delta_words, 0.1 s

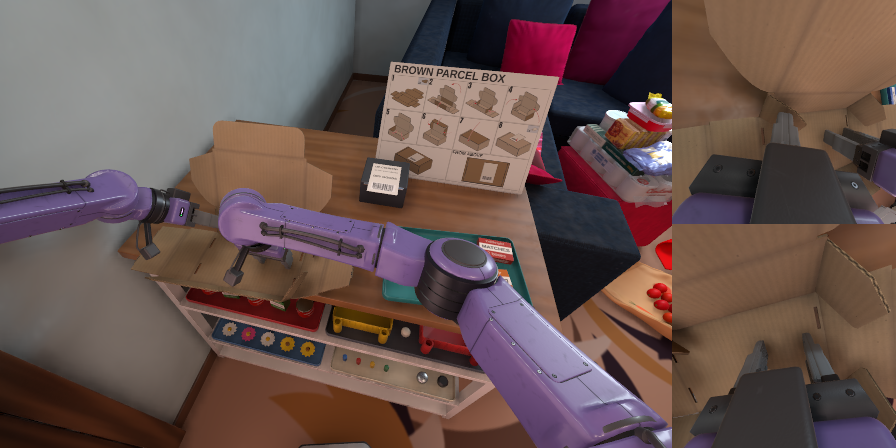R -137 562 400, 7 96 27, 97 0 -25, 52. L -284 517 474, 52 75 41, 84 -34 -43, 0. Base. Head -2 48. Camera 1380, 0 74 67, 100 0 0

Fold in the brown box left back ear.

R down 12 away 3 cw 1 close 1 L left 12 up 4 away 3 tipaway 0 B500500500 E499500
